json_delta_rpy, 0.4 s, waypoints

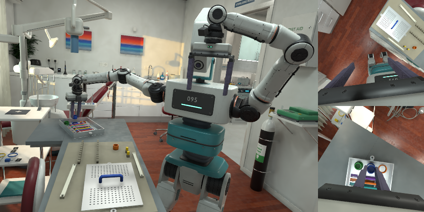R 106 -843 64, -7 -19 -98, -94 35 0, 29. L 287 103 400, 0 0 -100, 0 -100 0, 128. Base. Camera 1075 347 497, -85 -48 -21, -50 86 9

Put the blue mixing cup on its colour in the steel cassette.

{"right": {"position": {"x": 0.2, "y": 0.8, "z": -23.2}, "grip": 0.00}}
